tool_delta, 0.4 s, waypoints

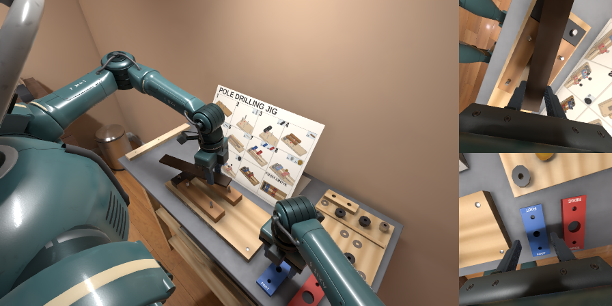R 112 564 229, 0 100 0, 70 0 -71, 59. L -59 501 465, -1 100 1, 46 0 89, 36. Base. Camera 618, -2 66 75, 100 2 0

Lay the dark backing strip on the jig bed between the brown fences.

R500500500500500500500 L421463505499500530490 B500500500
